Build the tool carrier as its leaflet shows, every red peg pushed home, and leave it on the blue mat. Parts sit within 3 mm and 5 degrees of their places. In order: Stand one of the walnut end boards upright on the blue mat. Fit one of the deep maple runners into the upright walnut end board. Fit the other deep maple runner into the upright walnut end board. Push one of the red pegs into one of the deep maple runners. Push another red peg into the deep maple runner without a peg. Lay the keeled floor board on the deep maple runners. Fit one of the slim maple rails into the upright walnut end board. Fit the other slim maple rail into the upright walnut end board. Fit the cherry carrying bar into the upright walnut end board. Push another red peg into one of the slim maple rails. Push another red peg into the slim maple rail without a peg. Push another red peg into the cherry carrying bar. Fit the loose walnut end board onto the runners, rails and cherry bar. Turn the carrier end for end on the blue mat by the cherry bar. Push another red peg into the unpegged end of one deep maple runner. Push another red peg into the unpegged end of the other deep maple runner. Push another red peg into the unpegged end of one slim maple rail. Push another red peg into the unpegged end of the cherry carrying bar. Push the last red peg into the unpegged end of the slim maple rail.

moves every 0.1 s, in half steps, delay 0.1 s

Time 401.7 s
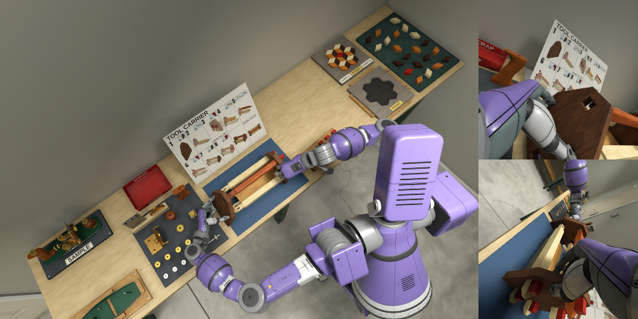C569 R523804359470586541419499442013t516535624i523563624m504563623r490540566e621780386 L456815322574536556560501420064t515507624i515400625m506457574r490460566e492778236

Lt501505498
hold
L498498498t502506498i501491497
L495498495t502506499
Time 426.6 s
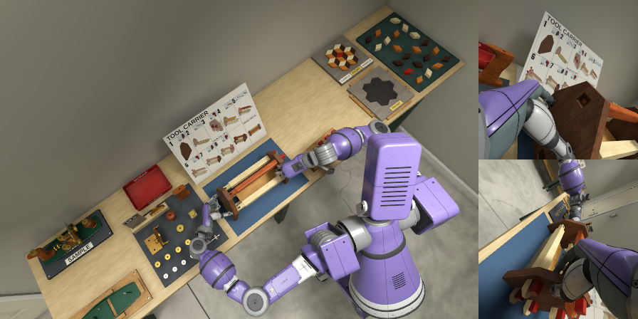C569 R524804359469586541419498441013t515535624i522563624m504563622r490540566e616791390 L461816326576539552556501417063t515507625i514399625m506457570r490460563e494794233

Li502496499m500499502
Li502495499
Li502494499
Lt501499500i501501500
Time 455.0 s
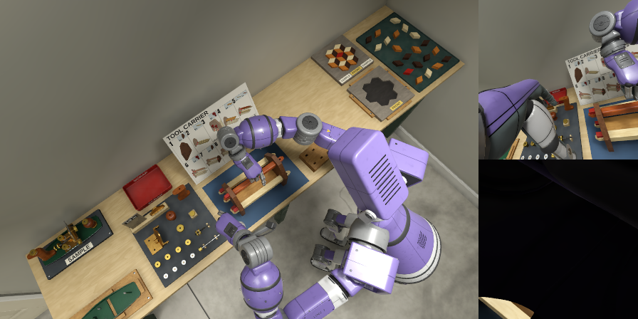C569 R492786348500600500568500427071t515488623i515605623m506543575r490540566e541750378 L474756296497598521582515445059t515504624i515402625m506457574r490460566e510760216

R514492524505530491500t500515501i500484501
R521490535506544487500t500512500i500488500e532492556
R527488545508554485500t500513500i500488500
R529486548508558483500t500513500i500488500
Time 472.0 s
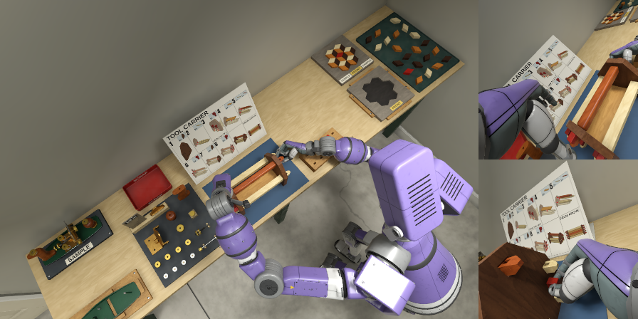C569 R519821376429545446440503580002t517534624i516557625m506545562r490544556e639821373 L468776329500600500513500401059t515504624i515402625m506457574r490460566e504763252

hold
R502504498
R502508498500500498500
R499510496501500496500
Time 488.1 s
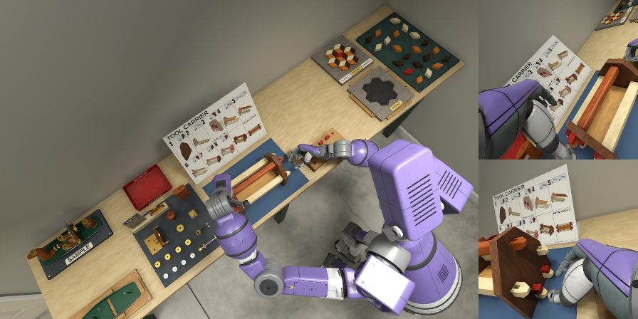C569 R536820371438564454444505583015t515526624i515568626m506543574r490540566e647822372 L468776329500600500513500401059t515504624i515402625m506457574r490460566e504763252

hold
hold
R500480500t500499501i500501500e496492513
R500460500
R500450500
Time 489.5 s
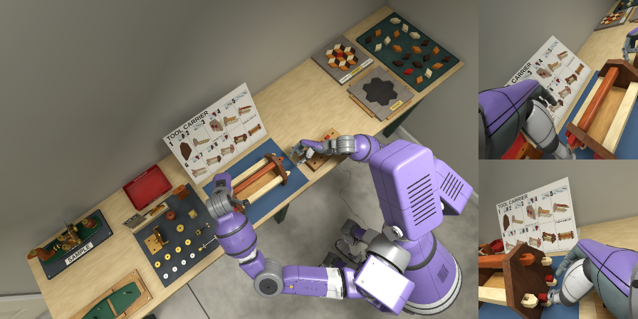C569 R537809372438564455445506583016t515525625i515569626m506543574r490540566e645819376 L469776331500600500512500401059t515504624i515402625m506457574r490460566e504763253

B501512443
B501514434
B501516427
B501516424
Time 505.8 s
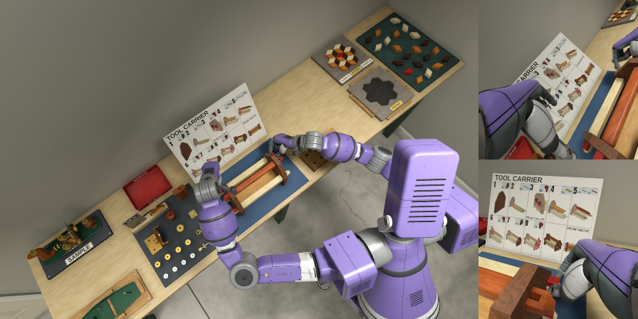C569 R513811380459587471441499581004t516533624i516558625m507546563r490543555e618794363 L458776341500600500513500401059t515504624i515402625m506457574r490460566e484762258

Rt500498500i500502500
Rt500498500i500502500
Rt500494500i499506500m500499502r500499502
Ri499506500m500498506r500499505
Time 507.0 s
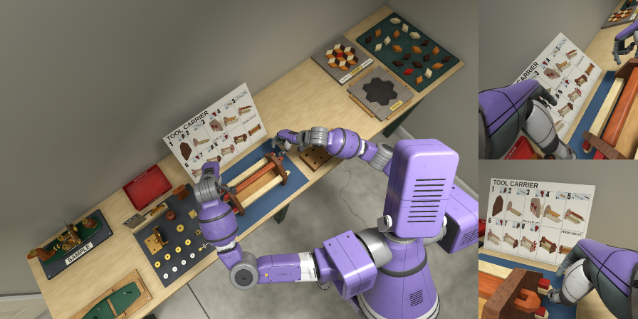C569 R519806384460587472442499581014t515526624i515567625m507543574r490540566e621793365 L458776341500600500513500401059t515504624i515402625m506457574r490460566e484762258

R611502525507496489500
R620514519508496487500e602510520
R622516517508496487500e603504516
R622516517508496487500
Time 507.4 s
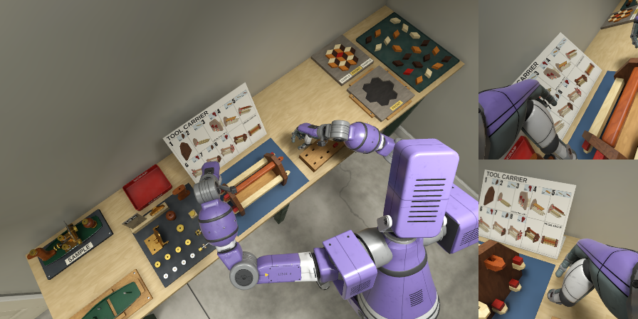C569 R539805388465591476440499580014t515526624i515567625m507543574r490540566e639794370 L458776341500600500513500401059t515504624i515402625m506457574r490460566e484762258

R620516517508494487500
R622516517508494485500
R622518517508496485500
R613520516508496487500
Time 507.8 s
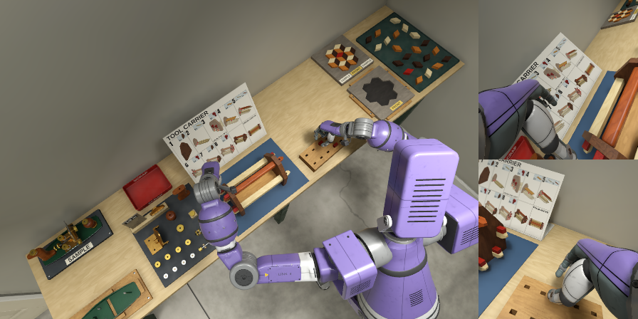C569 R568809393476595482437499578014t515526624i515567625m507543574r490540566e660795371 L458776341500600500513500401059t515504624i515402625m506457574r490460566e484762258

R599526514507496489500
R566534511505498493500
R533542505501498496500
R510530501
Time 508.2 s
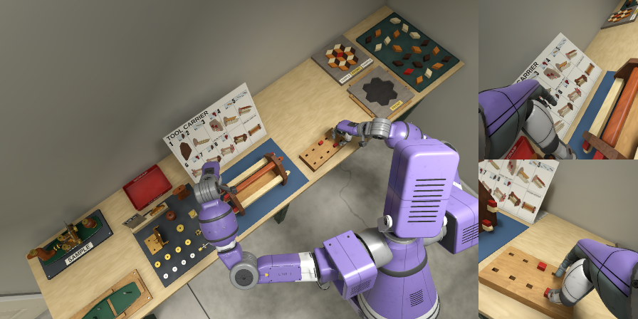C569 R586815395482597486436499577014t515526624i515567625m507543574r490540566e678794366 L458776341500600500513500401059t515504624i515402625m506457574r490460566e484762258

hold
hold
hold
R500516502e504500499
R501530504e507504495
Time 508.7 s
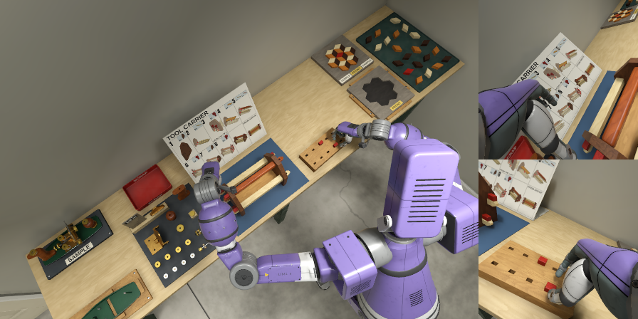C569 R586818395483597485435500576014t515526624i515567625m507543574r490540566e679795365 L458776341500600500513500401059t515504624i515402625m506457574r490460566e484762258

R503534504
R500526500
R500518500
hold
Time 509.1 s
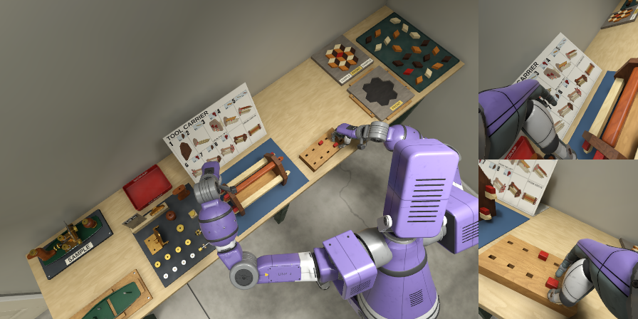C569 R587823396483597485435500576014t515526624i515567625m507543574r490540566e681797364 L458776341500600500513500401059t515504624i515402625m506457574r490460566e484762258

hold
hold
Rt500505500i500496500
hold
Rt500505500i500496500
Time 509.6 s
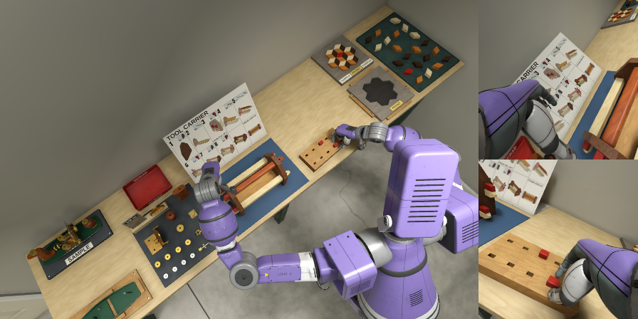C569 R586824396483597485435500576013t515527624i515566625m507543574r490540566e681797364 L458776341500600500513500401059t515504624i515402625m506457574r490460566e484762258

Rt500504500i500496500
Rt500504500i500496500
Rt500505500i501496500
Rt500505500i501495500
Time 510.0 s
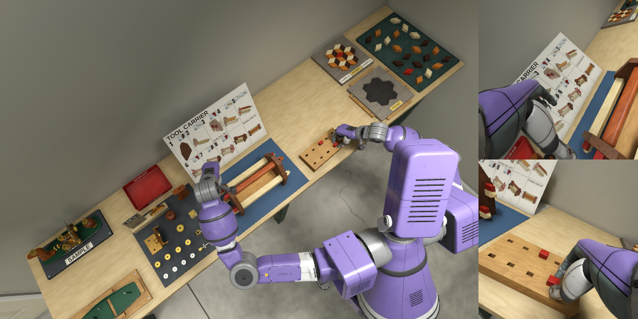C569 R586824396483597485435500576004t515533625i515561625m507543574r490540566e681797364 L458776341500600500513500401059t515504624i515402625m506457574r490460566e484762258

Rt501506498i501495498
Rt502518493i503483493m500500498r500500498
Rt503529486i505472486m500500497r500500497
Rt504532484i506470484m500500497r500500497
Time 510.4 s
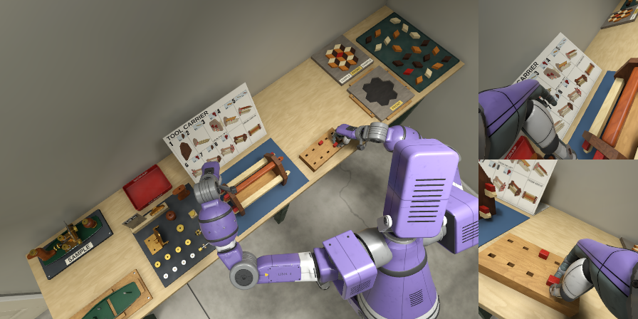C569 R587824396483597485435500576001t515535624i516559625m507543573r490540565e681797364 L458776341500600500513500401059t515504624i515402625m506457574r490460566e484762258

Rm500500497r500500497
R500500500t504531485m500500497r500500497
Rm500500497r500500497
Rm500500497r500500497
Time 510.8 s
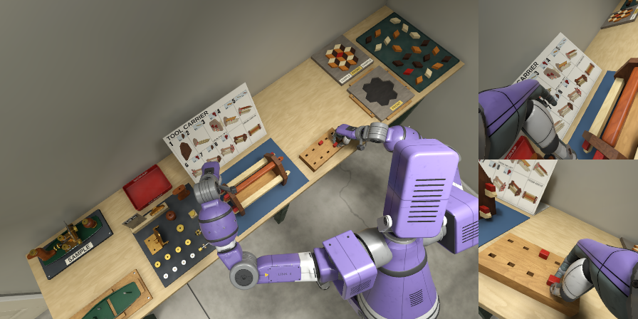C569 R587824396483597485435500576000t515536624i516559625m507543569r490540561e681797364 L458776341500600500513500401059t515504624i515402625m506457574r490460566e484762258

R500488500
R500470500m500500497r500501497
R496450499
R487434496m500500497
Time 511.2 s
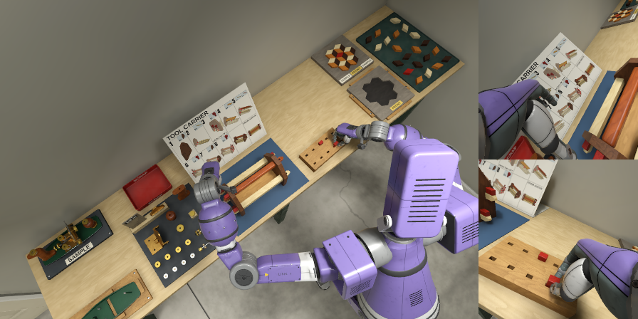C569 R587822396483597485435500576000t515536624i516559625m507544566r490541558e681796364 L458776341500600500513500401059t515504624i515402625m506457574r490460566e484762258

R462430487500502502500m500501498r500501499
R426438474499504504500
R400448464497504505500
R389448459497504505500
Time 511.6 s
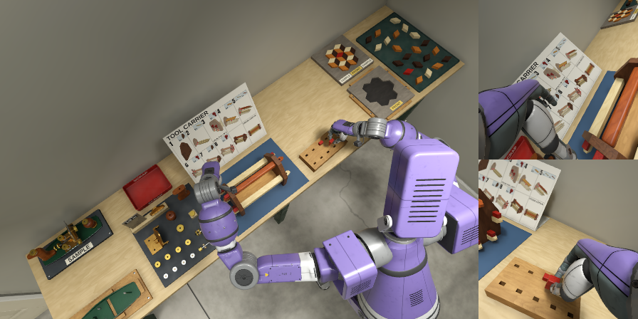C569 R576807392481597485437499577000t515536624i516559625m507544563r490542556e672793369 L458776341500600500513500401059t515504624i515402625m506457574r490460566e484762258

R389446459497504505500
R389446459497504505500e385468516
R391448461499504504500e390462507
R387446459499504506500e391460499
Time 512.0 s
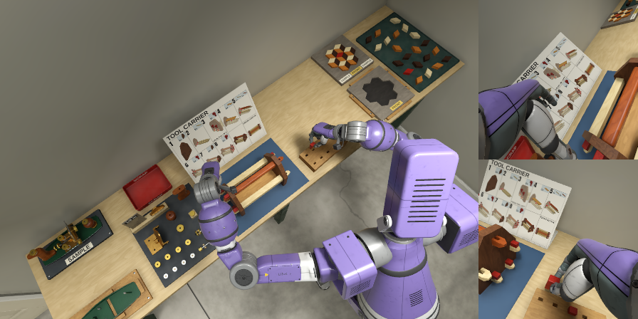C569 R553796384478596483439500579000t515536624i516559625m507545563r490542556e648789374 L458776341500600500513500401059t515504624i515402625m506457574r490460566e484763258

R391452459497504506500
R395456458497504506500
R412472462499504504500
R432492465
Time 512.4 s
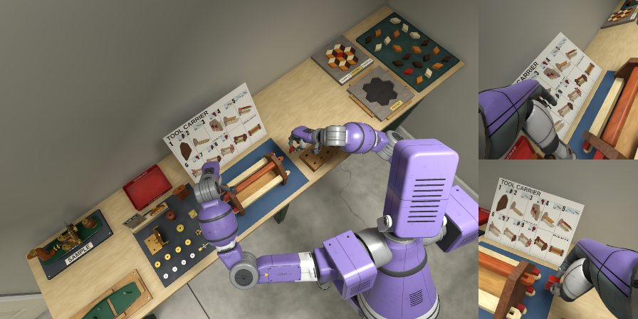C569 R531786375474595482441499581000t515536624i516559625m507545563r490542556e626781372 L458776341500600500513500401059t515504624i515402625m506457574r490460566e484762258

R460506475
R482506488
hold
hold
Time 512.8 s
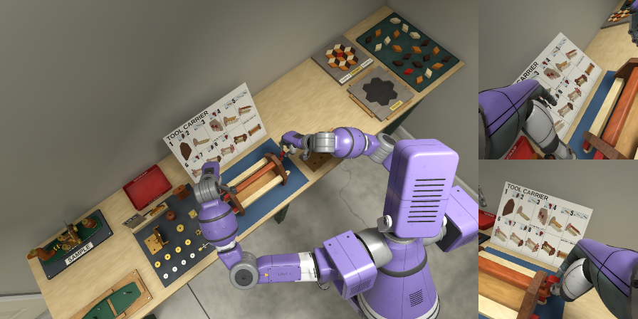C569 R523787371473595482442499581000t515536624i516559625m507545563r490542556e616779369 L458776341500600500513500401059t515504624i515402625m506457574r490460566e484762258

R500500500
R495504497500502502500
R491510491501504504500
R488514490502504502500
R493514495504502497500
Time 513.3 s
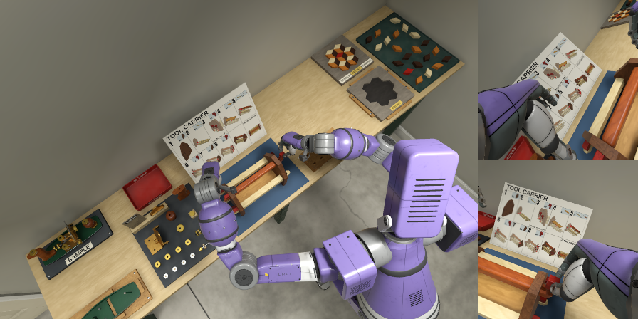C569 R522788370472594483443498582000t515536624i516559625m507545563r490542556e616780368 L458776341500600500513500401059t515504624i515402625m506457574r490460566e484762258

R498512498
R500508500
hold
R500500500t505531485m499501499r500501499
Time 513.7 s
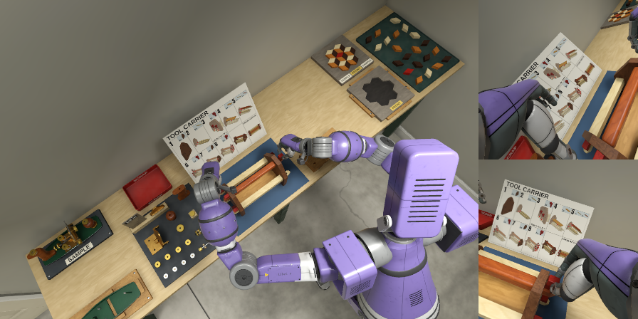C569 R521790370472595485444497583000t515536624i516559625m507545563r490542556e615781368 L458776341500600500513500401059t515504624i515402625m506457574r490460566e484762258

hold
R498502498502500498500e498490502
R498506498503500494500e496482503
R498510498505502491500e492476503
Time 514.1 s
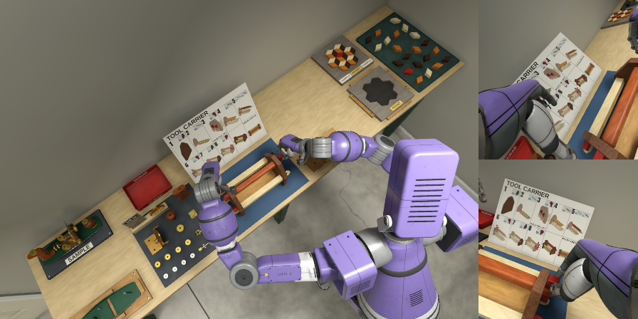C569 R521790369473595485444497583001t515536624i516559625m506546563r490543555e615780368 L458776341500600500513500401059t515504624i515402625m506457574r490460566e484762258

R495512497507502489500e490476501
R495514497505502491500e492480501
R497512496503500494500e494484501
R498512498e503488504
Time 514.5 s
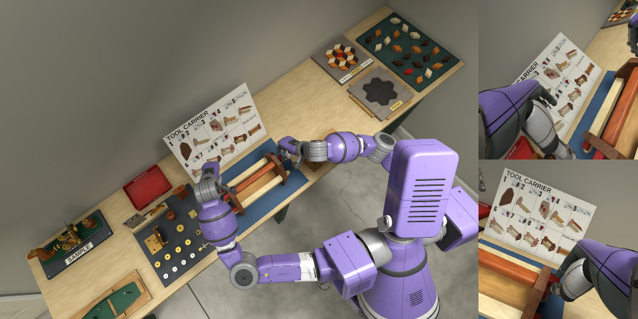C569 R521793369480597489444498583001t515536624i516559625m506546562r490543555e614775368 L458776341500600500513500401059t515504624i515402625m506457574r490460566e484762258

R498514500502500498500e503490504
R500510500e503492504
hold
hold
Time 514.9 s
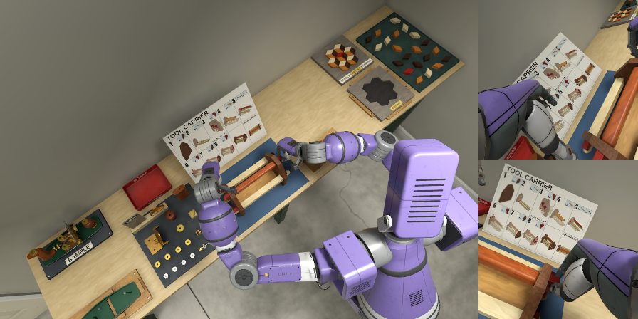C569 R521795369481598490444498583001t515536624i516559625m506546562r490543555e614773369 L458776341500600500513500401059t515504624i515402625m506457574r490460566e484763258

hold
Rt503516494i503484494
Rt500501500i500499500
Rt500499500i500501500
Rt500499500i500501500
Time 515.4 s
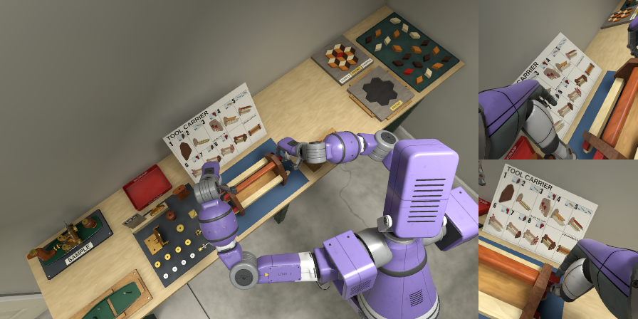C569 R521795369481598490444498583003t515535624i516560625m506546562r490543555e614773369 L458776341500600500513500401059t515504624i515402625m506457574r490460566e484763258

Rt500499499i500501499
R500502500t500498500i499502500
Rt500492500i499507500m500499504r500498504
Ri499507500m500500505r500497506
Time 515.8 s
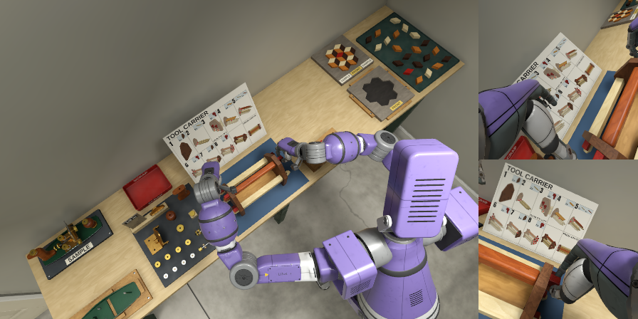C569 R521795369481598490444498583006t515533624i516562625m506546562r490543555e614773369 L458776341500600500513500401059t515504624i515402625m506457574r490460566e484763258

Ri500504500m500499505r500497507
Rm500498505r500499506
R505492503m500498505r500500504
R514476510m500501504r500501503
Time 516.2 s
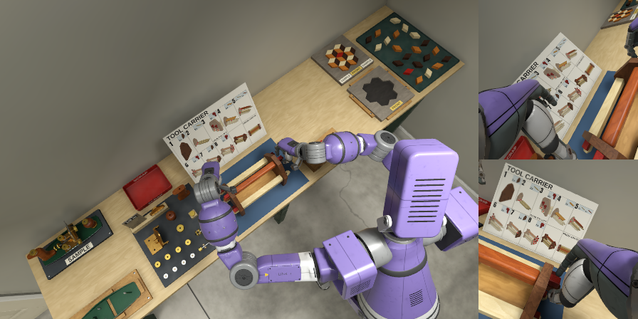C569 R521795369481598490444498583015t515526624i515568625m506543569r490540564e614773369 L458776341500600500513500401059t515504624i515402625m506457574r490460566e484763258

R532466524498500500500m500500502
R556468539496498503500m500500502r500500501
R576490550495496507500m500500502
R589524556491494511500e611540529
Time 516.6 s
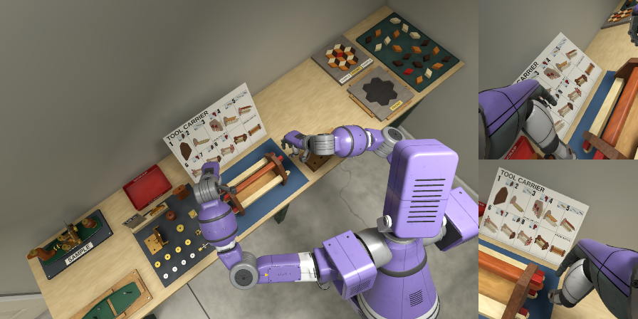C569 R529789375480597488444498583015t515526624i515568625m506543573r490540566e620772372 L458776341500600500513500401059t515504624i515402625m506457574r490460566e484763258

R595550557488494514500
R599558557486492514500
R599558559486492514500
R599558561486492516500
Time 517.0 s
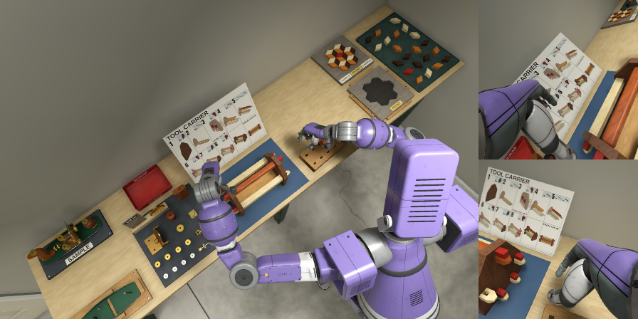C569 R548799386471593479440499580015t515526624i515568625m506544574r490540566e644782376 L458776341500600500513500401059t515504624i515402625m506457574r490460566e484762258

R595558555486494516500
R590562552488494514500e601528472
R566558539491496509500
R538556525495498505500
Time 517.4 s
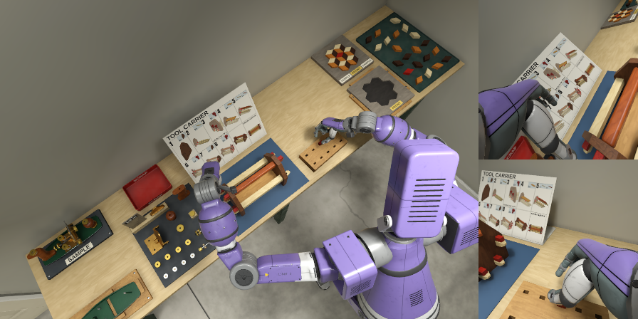C569 R565809396464588470436500577015t515526624i515568625m506544574r490540566e668791371 L458776341500600500513500401059t515504624i515402625m506457574r490460566e484762258

R513544508
R502522502
hold
hold
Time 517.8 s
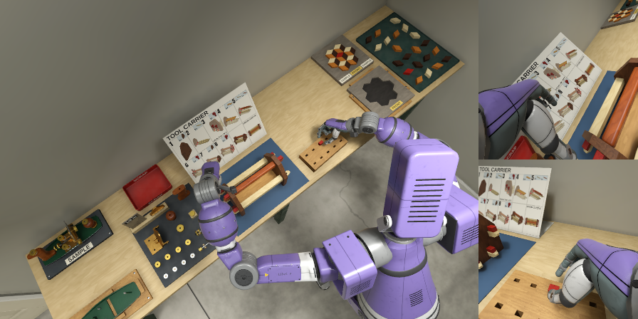C569 R570818399462587468436500577015t515526624i515568625m506544574r490540566e673794368 L458776341500600500513500401059t515504624i515402625m506457574r490460566e484762258

hold
R500516500
R500530500
R502536500
R500526500
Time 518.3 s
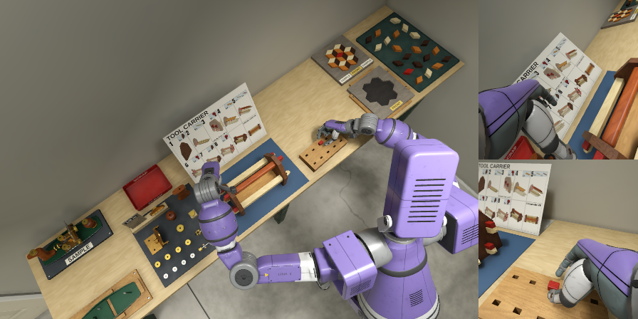C569 R570822399462587468436500577015t515526624i515568625m506544574r490540566e673795368 L458776341500600500513500401059t515504624i515402625m506457574r490460566e484762258

R500516500
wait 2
Rt501502500i500499500
Rt500504500i500496500
hold
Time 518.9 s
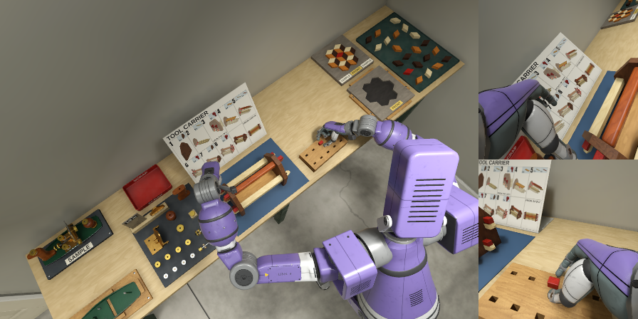C569 R570824399462587468436500577014t515527624i515568625m506544574r490540566e673797367 L458776341500600500513500401059t515504624i515402625m506457574r490460566e484762258

Rt500503500i500496500
Rt500503500i500496500
Rt500503500i500496500
Rt500503500i500496500
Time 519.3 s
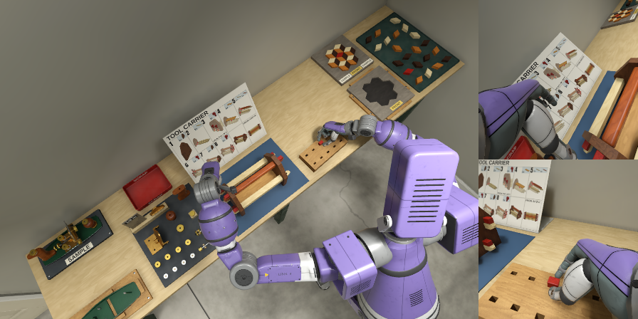C569 R570824399462587468436500577007t515531624i516563625m506544574r490540566e673797367 L458776341500600500513500401059t515504624i515402625m506457574r490460566e484762258

Rt500503500i500496500
Rt500503500i501496500
Rt500499500i500499500
Rt501512496i502488495m500500499r500500499
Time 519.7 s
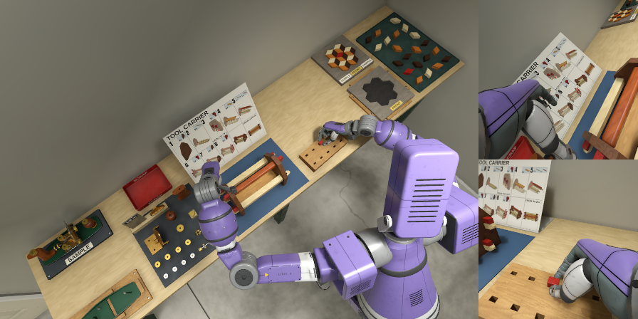C569 R570824399462587468436500577004t515533624i516560626m506544574r490540566e673797367 L458776341500600500513500401059t515504624i515402625m506457574r490460566e484762258

Rt502524490i504476489m500500497r500500497
Rt504532485i506470484
Ri505471485m500500497r500500497
Rt504530486m500500497r500500497
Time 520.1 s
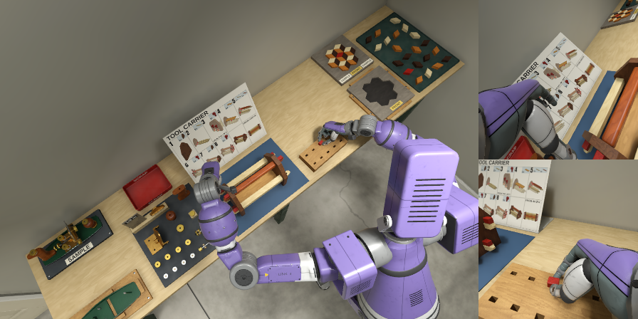C569 R570824399462587468436500577000t515535623i517558625m506544571r490540563e673797367 L458776341500600500513500401059t515504624i515402625m506457574r490460566e484762258

Rm500500497
Rm500500497r500500497
R500498500
R500482500t505529486m500500497r500501497
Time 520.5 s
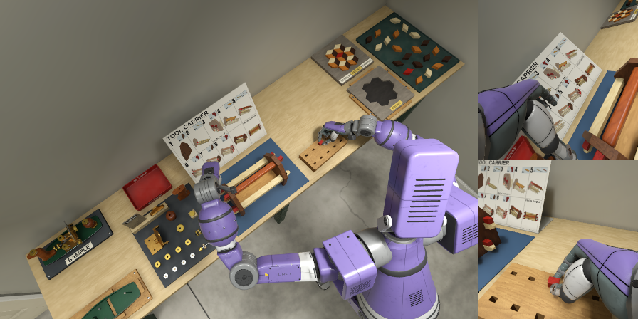C569 R570824399462587468436500577000t515535623i517558625m506544568r490540560e673797367 L458776341500600500513500401059t515504624i515402625m506457574r490460566e484762258

R500462498
R497444494m500500497r500501498
R488438488
R460444463496502503500
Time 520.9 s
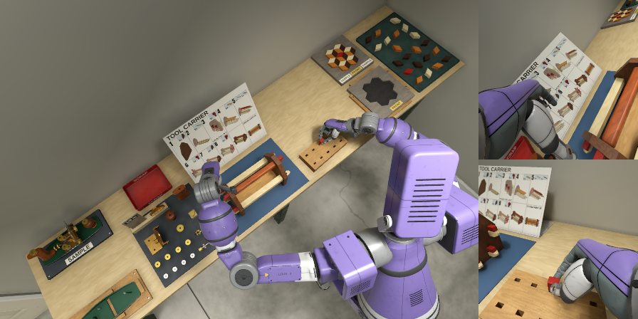C569 R570816398462587468436500577000t515536623i517558625m506544564r490541557e673794368 L458776341500600500513500401059t515504624i515402625m506457574r490460566e484762258

R432460435495504505500m500501499r500501499e454496515
R418470419493504505500
R413470415494504503500 L500500500
R413472415492504503500
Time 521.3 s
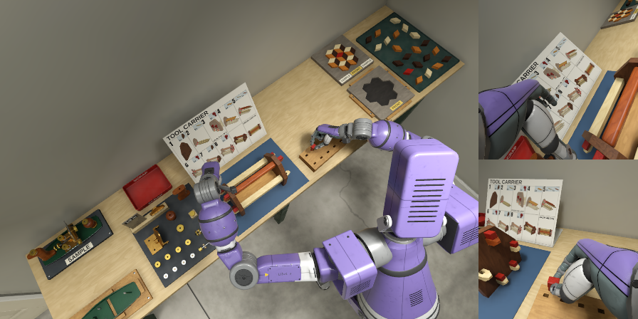C569 R556808385459584466438501578001t515536623i517558625m506545563r490542556e664793371 L458776341500600500513500401059t515504624i515402625m506457574r490460566e484763258

R416472417493506505500
R420478420495504505500
R423482426497504505500
R438496444496502503500e434500491
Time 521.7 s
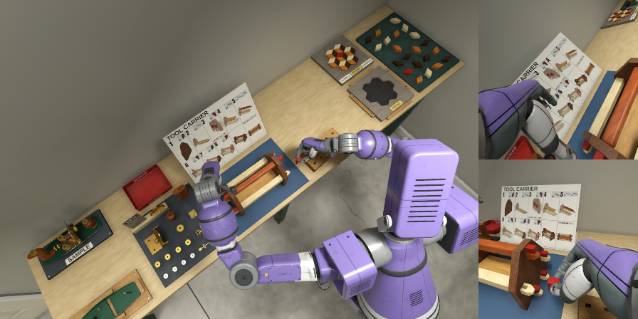C569 R539802368455582464440503580001t515536623i517558625m506545563r490543556e646794371 L458776341500600500513500401059t515504624i515402625m506457574r490460566e484763258

R454508462e456500492
R475508481
hold
hold
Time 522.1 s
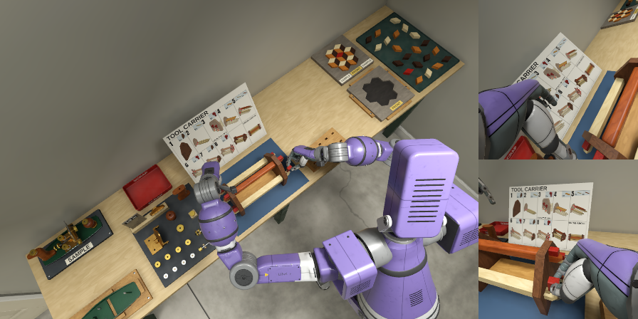C569 R531803361455581463441504580001t515536623i517558625m506545563r490543556e636795370 L458776341500600500513500401059t515504624i515402625m506457574r490460566e484762258

Rt506529486r500501500
hold
hold
R495508493501502504500
R490514487503504506500
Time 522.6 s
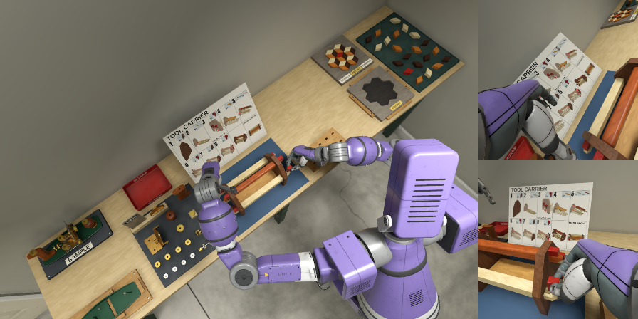C569 R531803361455581463441504580001t516536623i517558625m506545563r490543556e636795370 L458776341500600500513500401059t515504624i515402625m506457574r490460566e484762258

R490516487
R493514495504502497500
R498510498
hold
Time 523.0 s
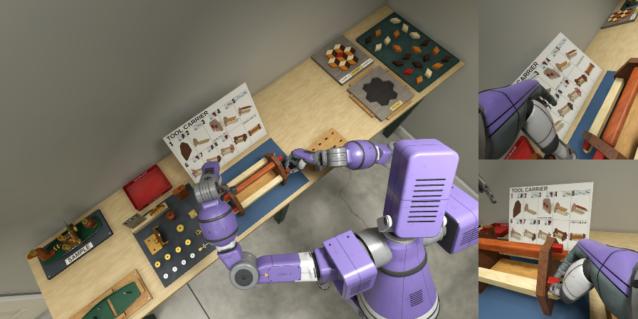C569 R529806359453581465442501582001t516536623i517558625m506545563r490543556e635797368 L458776341500600500513500401059t515504624i515402625m506457574r490460566e484762258

hold
hold
R498508498503500495500
R495514497505502493500
